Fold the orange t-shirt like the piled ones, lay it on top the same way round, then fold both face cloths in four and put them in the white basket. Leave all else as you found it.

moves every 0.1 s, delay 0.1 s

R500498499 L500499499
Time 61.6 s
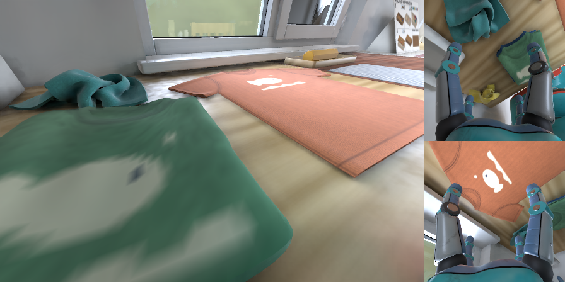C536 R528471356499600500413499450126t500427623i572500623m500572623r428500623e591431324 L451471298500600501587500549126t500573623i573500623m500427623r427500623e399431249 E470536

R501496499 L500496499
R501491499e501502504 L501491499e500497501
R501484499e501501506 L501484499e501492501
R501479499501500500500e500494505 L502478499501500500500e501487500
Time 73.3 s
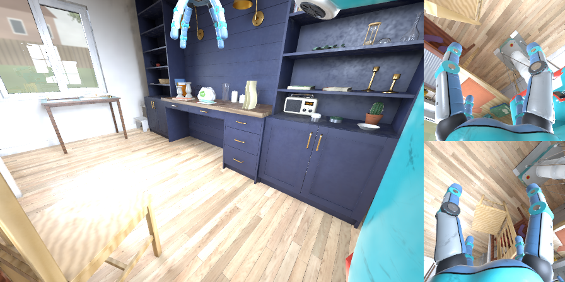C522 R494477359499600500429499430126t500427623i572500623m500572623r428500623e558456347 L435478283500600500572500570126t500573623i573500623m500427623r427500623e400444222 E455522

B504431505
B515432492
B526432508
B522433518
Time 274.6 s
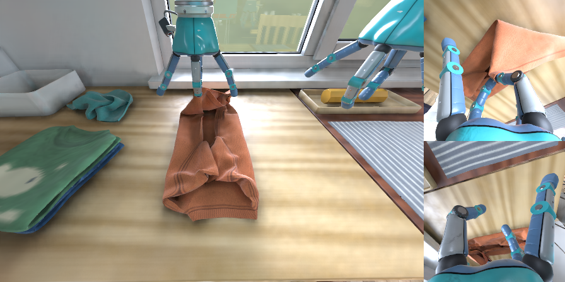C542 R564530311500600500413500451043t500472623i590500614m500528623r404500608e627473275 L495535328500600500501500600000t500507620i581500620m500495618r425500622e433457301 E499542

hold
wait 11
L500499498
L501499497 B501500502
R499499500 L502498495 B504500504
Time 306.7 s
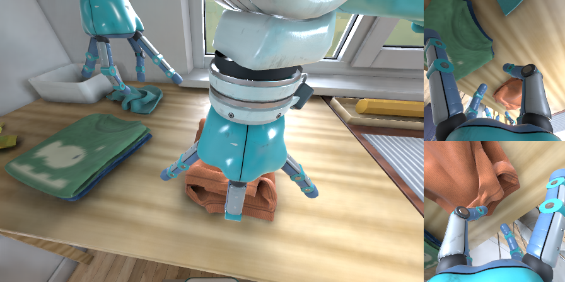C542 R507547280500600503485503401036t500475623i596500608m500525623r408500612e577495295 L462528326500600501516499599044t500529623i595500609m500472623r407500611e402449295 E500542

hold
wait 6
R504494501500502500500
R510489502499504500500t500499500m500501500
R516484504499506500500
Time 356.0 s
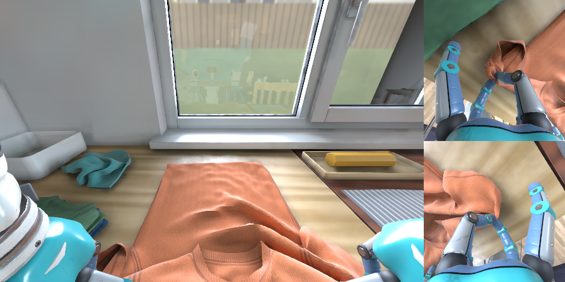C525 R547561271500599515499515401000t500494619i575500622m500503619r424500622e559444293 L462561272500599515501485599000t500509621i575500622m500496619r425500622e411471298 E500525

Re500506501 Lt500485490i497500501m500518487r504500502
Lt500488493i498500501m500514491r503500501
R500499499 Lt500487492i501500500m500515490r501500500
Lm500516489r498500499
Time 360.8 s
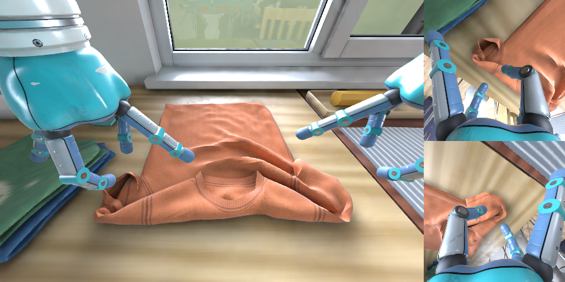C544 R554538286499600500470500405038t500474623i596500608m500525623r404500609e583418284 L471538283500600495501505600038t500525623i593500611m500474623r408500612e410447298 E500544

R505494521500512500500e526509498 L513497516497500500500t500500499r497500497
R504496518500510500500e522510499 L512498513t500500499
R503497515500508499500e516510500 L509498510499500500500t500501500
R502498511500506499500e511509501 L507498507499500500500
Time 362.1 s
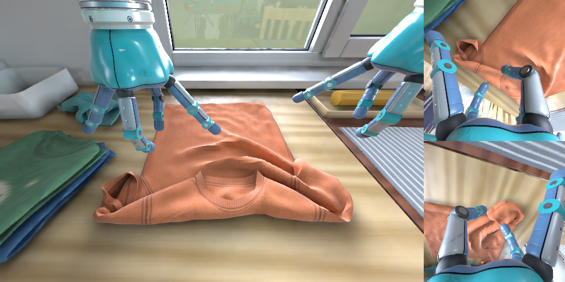C544 R557535299500600499449499414038t500474623i596500608m500525623r404500609e596423283 L479537294500599490501510599036t500524623i593500612m500475623r409500613e416449299 E500544

L509500527503500500500
L510501531503500500500
L511501533503500500500e514505503
L511501532504500500500m500499500
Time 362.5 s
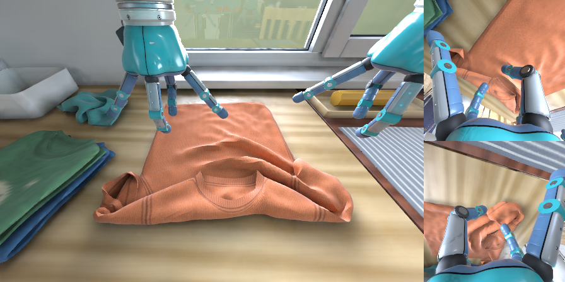C544 R557535299500600500449499414038t500474623i596500608m500525623r404500609e596423283 L483538306500600493501507600037t500525623i593500612m500475623r409500613e419451300 E500544

L510502531504500500500
L510503531503500500500
L510503531503500500500
L510503532503500499500
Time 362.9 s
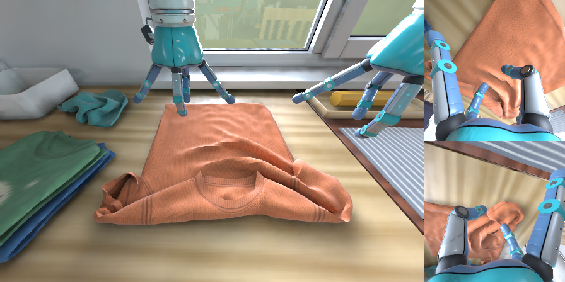C544 R557535299500600500449499414038t500474623i596500608m500525623r404500609e596423283 L488539320500600497501503600038t500525623i593500612m500475623r409500613e426455302 E500544

L510505534503500499500
L510509535
L510513536502500500500
L510515535
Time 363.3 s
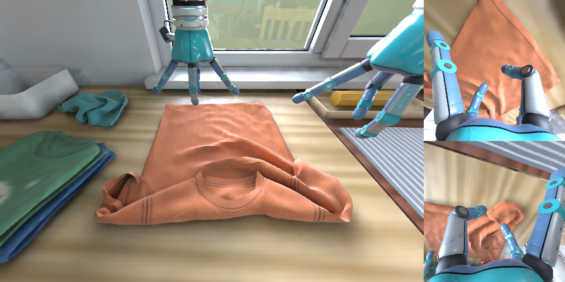C544 R557535299500600500449500414038t500474623i596500608m500525623r404500609e596423283 L492542335500600500501500600038t500525623i593500612m500474623r409500613e434462302 E500544

L508517528502500500500
L506520520503500500500
L503520511
L501519504
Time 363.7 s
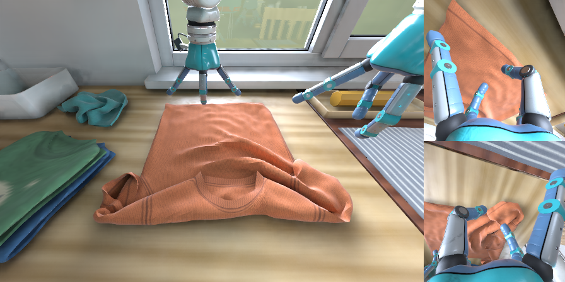C544 R557535298500600500449499414038t500474623i596500608m500525623r404500609e596423283 L496551348501600502501498600038t500525623i593500612m500474623r409500613e445473300 E500544

L500517500
L500514499
L500507499
hold
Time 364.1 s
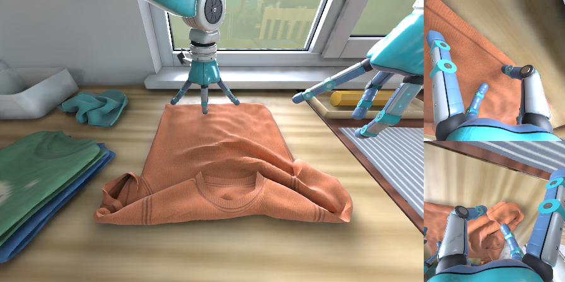C544 R557535298500600499449499414038t500474623i596500608m500525623r404500609e596423283 L496559349501600503501497600038t500525623i593500612m500474623r409500613e449479299 E500544

hold
hold
L500500500
L500501500
L500501499
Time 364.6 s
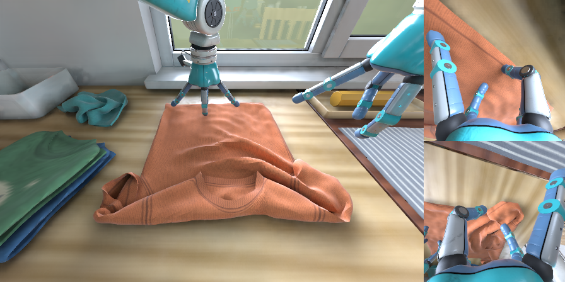C544 R557535299500600499449499414038t500474623i596500608m500525623r404500609e596423283 L496559349501600503501497600038t500525623i593500612m500474623r409500613e449480299 E500544

L500501499
L500502499
L500502499
hold
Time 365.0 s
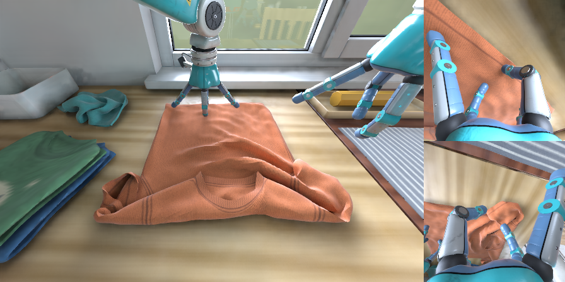C544 R557535299500600500449499414038t500474623i596500608m500525623r404500609e596423283 L496560349501600503501497600038t500525623i593500612m500475622r409500613e450481298 E500544

Lm500499501
hold
Lm500499502
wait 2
Lm500498502
R498500499500499500500
R494503498499497499500e498507505 L500501500
R490506497498494498500e497514509
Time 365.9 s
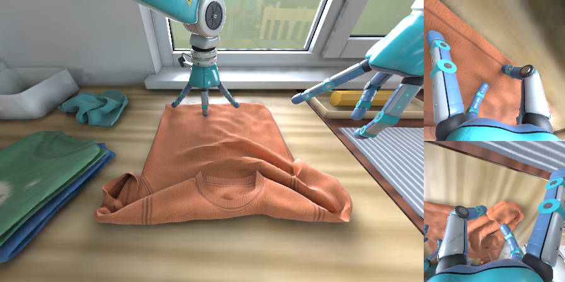C544 R556536298500600499450499413038t500474623i596500608m500525623r404500609e596423283 L496560349501600503501497600037t500525623i593500612m500475623r409500613e450481299 E500544

R486508496497492497500e495518513
R481509495497490497500e493522515 Lm500497501
R476510493496488497500e492528517
R472510491495487497500e492534518
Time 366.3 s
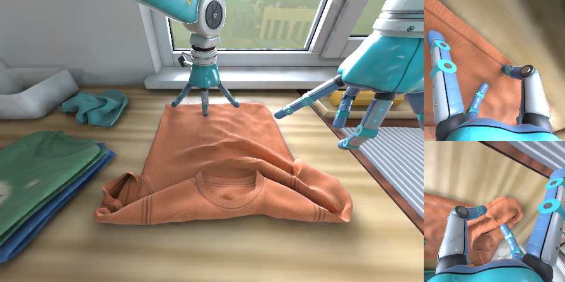C544 R549540296505600495462497408038t500474623i596500608m500525623r404500609e594430288 L496560349501600503501497600038t500525623i593500612m500475623r409500613e450480299 E500544

R469509491495487498500e491538517
R466508489496487500500e491541515 L500501499
R464506488496487501500e492545513
R463503488495489502500e491549511 Le499502500
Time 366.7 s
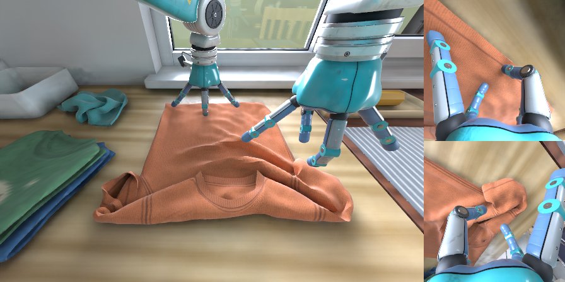C544 R536543292509599489481491402038t500474623i596500608m500525623r404500609e590446295 L496560349501600503501497600038t500525623i593500612m500475623r409500613e450480299 E500544

R464499488495491502500e491549508
R467496489495492503500e492548504
R471494490495494504500e494549500
R475492492494496504500e495547497
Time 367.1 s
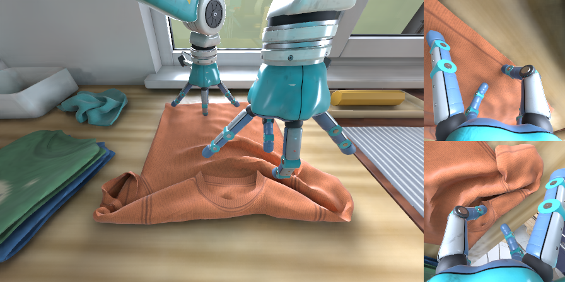C544 R521543287507598482494483402038t500474623i596500608m500525623r404500609e586467299 L496560349501600503501497600038t500525623i593500612m500474623r409500613e449481299 E500544

R480491494494497504500e495543495
R484491497495498504500e495538493 L500502499
R489492498495500503500e496532493
R493493499496501503500e497526493 L500501499
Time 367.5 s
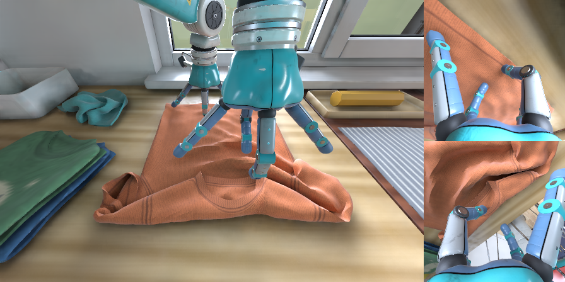C544 R513540285503597474499474403038t500474623i596500608m500525623r404500609e584485297 L496560349501600503501497600038t500525623i593500612m500475623r409500613e450481298 E500544

R495495499497500502500e498520494
R497496500498500501500e498514495
Re499508497 Lm500497501
R500498500499500500500
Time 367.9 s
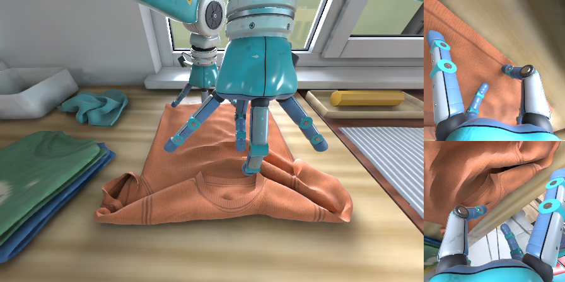C544 R511539285500595470499470405038t500474623i596500608m500525623r404500609e582495294 L496560349501600503501497600038t500525623i593500612m500475623r409500613e450481298 E500544

hold
Lm500497502
hold
R500500499t500501500 L500502499
R499503499
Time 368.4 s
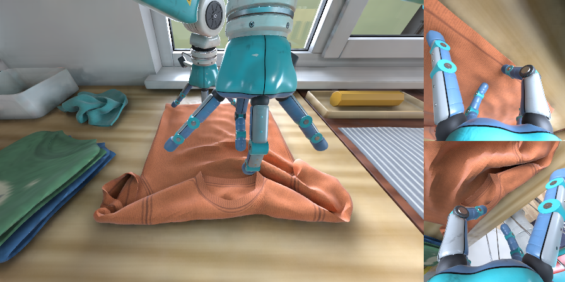C544 R511538285500595469499469405038t500474623i596500608m500525623r404500609e582495294 L496560349501600503501497600038t500525623i593500612m500475623r409500613e450481298 E500544

R499507499m500498500 L500501499
R499511499t500504499i498500501m500493498r501500501
R499514499t500501500i499500500m500499500r500500499
R498517499501500501500t500507498i498500501m500491497r501500501 Lm500496501
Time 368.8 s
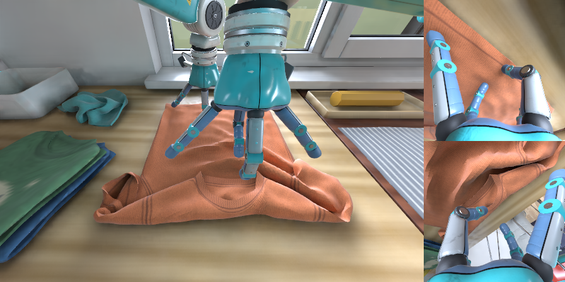C544 R510542285500595469499469405032t500477623i595500609m500522622r404500609e582497294 L496560349501600503501497600038t500525623i593500612m500475623r409500613e450481298 E500544

R498519499t500499500i502500499m500501500r499500499
R498520498t500505498i501500500m500492497r499500499
R498519498t500498501i501500499m500502501r498500498
R498517499t500505499i498500502m500494498r499500499
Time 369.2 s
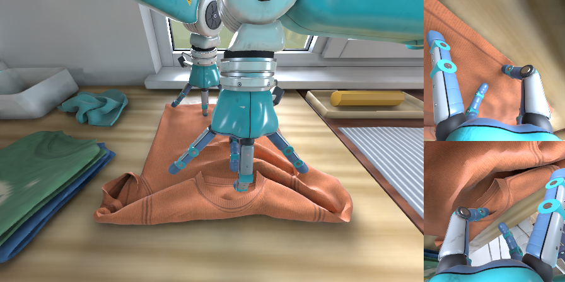C544 R509551284499595469499469405024t500480621i597500608m500518621r406500610e582501292 L496560349501600503501497600038t500525623i593500612m500474623r409500613e450481298 E500544

R498514499t500498501i499500500m500504502r498500498
R499510499t500504498i500500499m500494498r499500499 L500502499
R500506499t500499501i502500498m500502502r498500498
R500503499t500504499i502500499m500494498r499500499 L500501499
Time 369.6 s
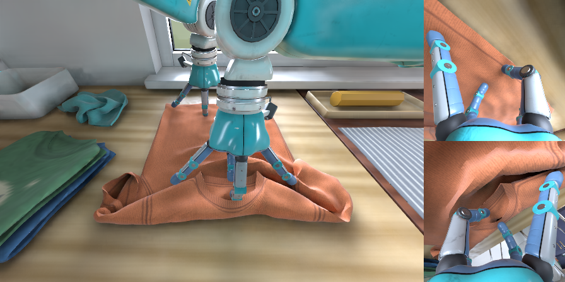C544 R509557284499595469499469405021t500481621i593500612m500516621r406500611e581504290 L496560349501600503501497600038t500525623i593500612m500474623r409500613e450481298 E500544

Rt500498502i503500497m500505502r498500498
R500499500i503500497r497500497 Lm500496502
hold
Rr498500498
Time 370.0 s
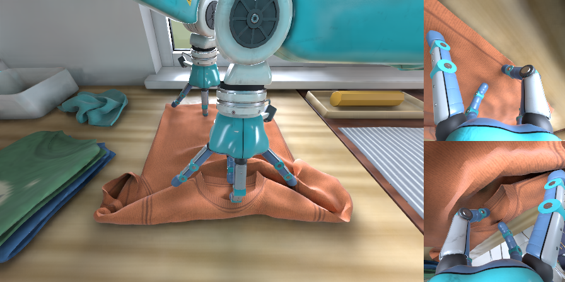C544 R509558284499595470499470405025t500480623i595500609m500519623r407500611e581505290 L496560349501600503501497600038t500525623i593500612m500474623r409500613e450481298 E500544

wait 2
R500500499r498500498
hold
Rr496500496
R500500499 Lm500497502
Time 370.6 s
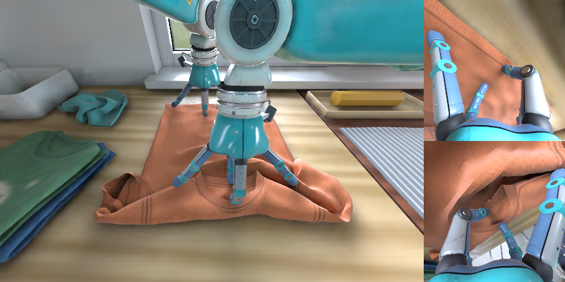C544 R509558284499595470499470405027t500480623i596500608m500521623r409500613e581505290 L496560349501600503501497600038t500525623i593500612m500474623r409500613e450481298 E500544

hold
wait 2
R500499499
R500499496
R500500493
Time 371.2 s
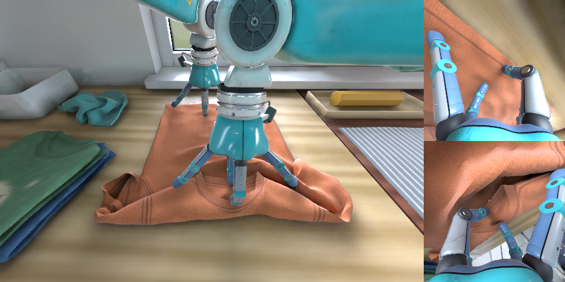C544 R509559284499595470499470405027t500480623i596500608m500521623r408500612e581505290 L496560349501600503501497600038t500525623i593500612m500475623r409500613e450481298 E500544

R500500490
R500499488 Lm500496501
R500499488
R500500488
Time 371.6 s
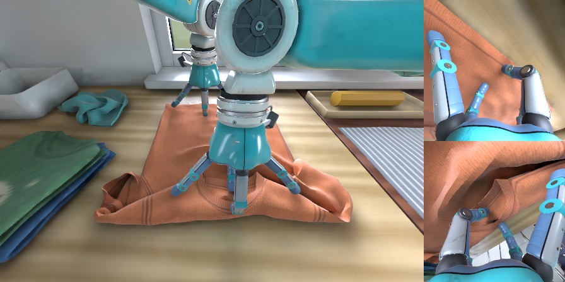C544 R509559280499595470499470405027t500480623i596500608m500521623r408500612e581506289 L496560349501600503501497600038t500525623i593500612m500474623r409500613e450481298 E500544

R500500487
R500500487
R500500488
R500500488
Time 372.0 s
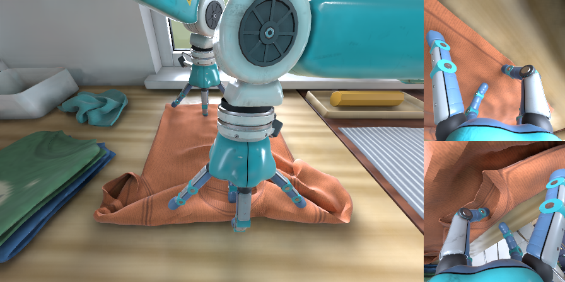C544 R509559275500595470499470405027t500480623i596500608m500521623r408500612e581507288 L496560349501600503501497600038t500525623i593500612m500474623r409500613e450481298 E500544

R500499487
R500498488t500499500
R500498489
R500497488
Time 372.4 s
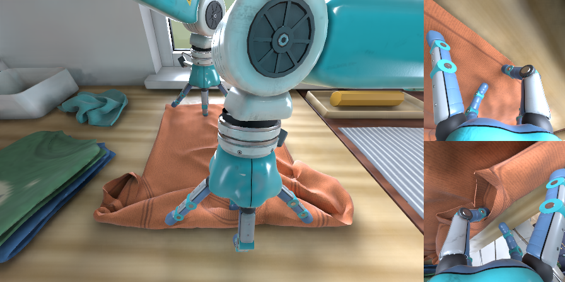C544 R509559270500595470499470405027t500479623i596500608m500521623r408500612e581509288 L496560349501600503501497600038t500525623i593500612m500474623r409500613e450481298 E500544

R500498488
R500499489
R500499491
R500499493 Lm500497502
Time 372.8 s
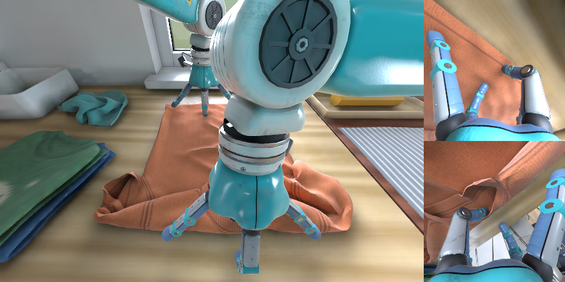C544 R509559265500595470499470405028t500479623i596500608m500521623r408500612e581510287 L496560349501600503501497600038t500525623i593500612m500474623r409500613e450481298 E500544

hold
Rt500501500
hold
hold
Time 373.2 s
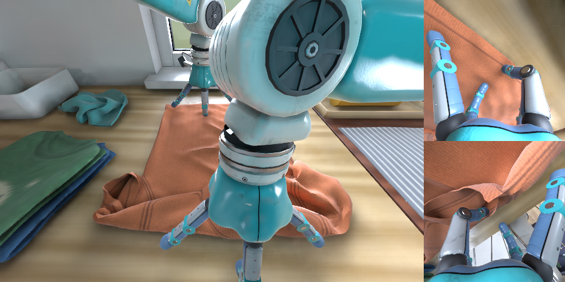C544 R509559264500595470499470405028t500479623i596500608m500521623r408500612e581510287 L496560349501600503501497600038t500525623i593500612m500475623r409500613e450481298 E500544

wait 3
Lm500496501
R500497500t500499500m500501500
R500492500500501500500
R500487500501502500500t500498500m500502500
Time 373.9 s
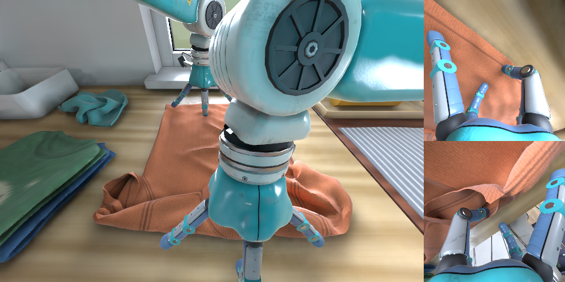C544 R509559264500595470499470405028t500479623i596500608m500521623r408500612e581510287 L496560349501600503501497600038t500525623i593500612m500474623r409500613e450481298 E500544

R500483500
R500481502502502499500t500498500m500502500
R500483504503504499500
R501485509504506499500t500499500m500502500
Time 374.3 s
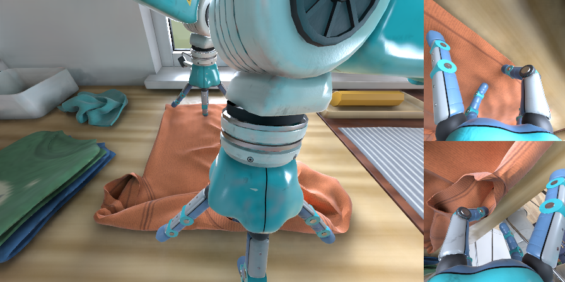C544 R509552264499596472497472404032t500477623i596500608m500523623r408500612e580507289 L496560349501600503501497600038t500525623i593500612m500474623r409500613e450481298 E500544

R502488516505508500500
R502492522505509500500t500499500
R503495524506509500500
R502499523506508499500
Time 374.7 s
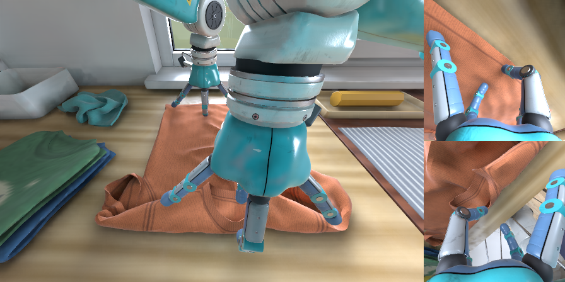C544 R509548271497598478486478403035t500476623i596500608m500524623r408500612e582503290 L496560349501600503501497600038t500525623i593500612m500474623r409500613e450481298 E500544

R502503519506508499500
R501505515506507499500
R501505510504505499500
R501504507503503499500
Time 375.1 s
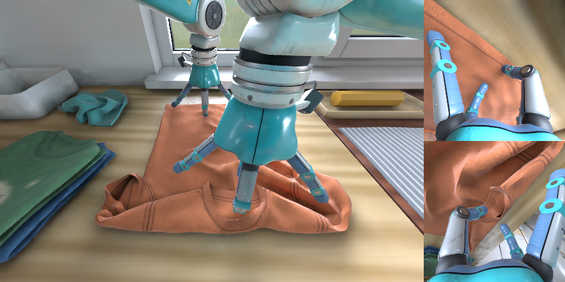C544 R510549280496599487474487404036t500475623i596500608m500524623r408500612e584502291 L496560349501600503501497600038t500525623i593500612m500474623r409500613e450481298 E500544

hold
hold
hold
Lm500497502
R501499500t500503499m500497499
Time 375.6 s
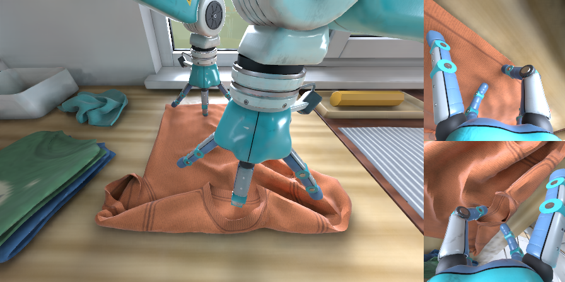C544 R511550282497599490471490405036t500475623i596500608m500524623r408500612e584502291 L496560349501600503501497600038t500525623i593500612m500474623r409500613e450481298 E500544

R502499502499498500500t500507497i498500502m500492497r497500498
R504499504498497500500t500503500i501500500m500497500r496500496
R506499506498495499500t500509497i498500502m500487495r498500498
R508499507497494499500t500499502i500500499m500501502r497500498
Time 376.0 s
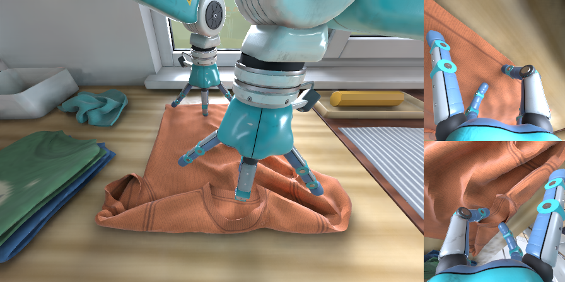C544 R512550283497599488474488404026t500480622i596500608m500520622r406500610e585501291 L496560349501600503501497600038t500525623i593500612m500475623r409500613e450481298 E500544

R509499508496493499500t500502501m500499502
R509500508496493499500t500501502m500501503
R508500508496492499500t500504500m500497501 Lm500497501
R506500508497493499500t500505500m500495500
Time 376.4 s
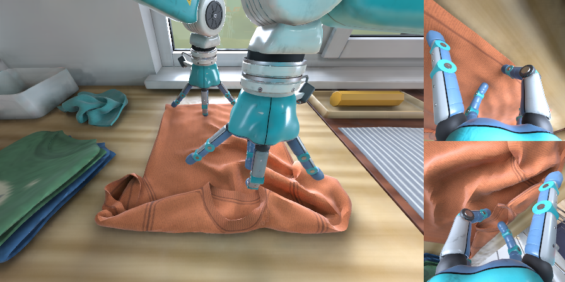C544 R516550286500598482484483403020t500483623i593500612m500517623r405500610e587499291 L496560349501600503501497600038t500525623i593500612m500474623r409500613e450481298 E500544

R505501508497495499500t500505500m500495500
R504503507498496499500t500505500m500494500
R503505506498498500500t500505500m500494500
R502507505t500505500m500494500
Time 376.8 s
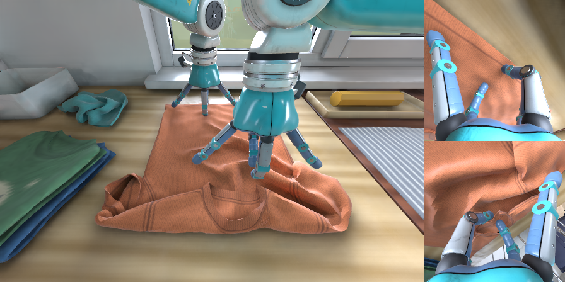C544 R518552290503598478492479403008t500489623i593500612m500511624r405500610e588498291 L496560349501600503501497600038t500525623i593500612m500474623r409500613e450481298 E500544

R502509505499500500500t500505500m500494500
R502511505t500505500m500494499
R501511504499500500500t500504498m500492496r499500499
R500509503t500514491i501500499m500479486r501500501
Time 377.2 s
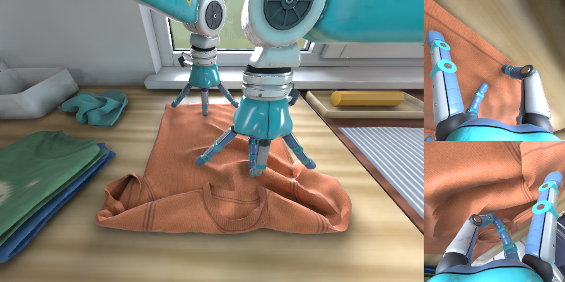C544 R519556292503597477492477403000t500495624i593500612m500506624r405500610e588500291 L496560349501600503501497600038t500525623i593500612m500474623r409500613e450481298 E500544

R500506502t500519486i498500502m500472478r504500504
R500504501t500512493i493500505m500482488r507500506
Rt500519487i495500504m500473478
R500499500t500528476m500463460r505500504
